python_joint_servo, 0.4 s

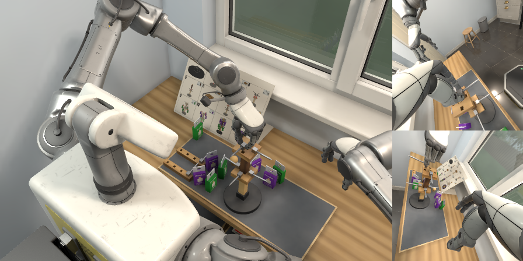R joints 50 77 -47 129 80 -56 13, 569 -244 352, 0 0 -100, 64 77 0, 82, tips 11 2 134, 26 99 135, 7 100 135, -11 43 71. L joints 107 51 -117 105 -41 29 128, 512 19 342, 0 8 -100, 2 100 8, 2, tips 16 -38 134, 17 -63 136, 7 -49 68, -11 -46 60. Torso joints 862. Base. Camera -141 -380 1192, 51 47 -72, 63 -77 -5
right.servo_j([0.879, 1.349, -0.822, 2.243, 1.394, -0.974, 0.234])
right.gripper.move(0.082)
right.move_thumb(0.011, 0.002, 0.134)
right.move_index(0.026, 0.099, 0.135)
right.move_middle(0.007, 0.100, 0.135)
right.move_ring(-0.011, 0.043, 0.071)
left.servo_j([1.869, 0.882, -2.039, 1.840, -0.712, 0.504, 2.231])
left.gripper.move(0.002)
left.move_thumb(0.016, -0.038, 0.134)
left.move_index(0.017, -0.063, 0.136)
left.move_middle(0.007, -0.049, 0.068)
left.move_ring(-0.011, -0.046, 0.060)
torso.move(0.862)
base.move(0.000, 0.000, 0.000)

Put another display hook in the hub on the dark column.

right.move_thumb(0.011, 0.001, 0.134)
left.servo_j([1.870, 0.878, -2.044, 1.838, -0.713, 0.498, 2.239])
left.gripper.move(0.000)
left.move_thumb(0.017, -0.051, 0.130)
left.move_index(0.019, -0.050, 0.131)
